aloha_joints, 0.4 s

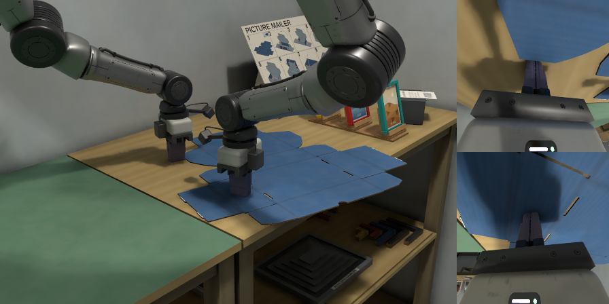R joints 16 32 -66 90 30 -69 -19, 330 -179 15, 1 0 -100, 96 -28 1, 0. L joints 33 0 -61 46 32 -67 -4, 479 24 12, -1 1 -100, -73 -69 0, 0. Torso joints 635. Base. Camera -616 -434 488, 89 26 -37, 28 -96 -2
[0.579, 0.002, -1.065, 0.799, 0.550, -1.175, -0.067, 0.00, 0.287, 0.564, -1.145, 1.563, 0.520, -1.205, -0.325, 0.00, 0.635, 0.000, 0.000, 0.000]

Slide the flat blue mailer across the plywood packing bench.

[0.547, 0.058, -1.055, 1.007, 0.520, -1.213, 0.008, 0.05, 0.280, 0.636, -1.149, 1.696, 0.476, -1.201, -0.333, 0.05, 0.635, 0.000, 0.000, 0.000]
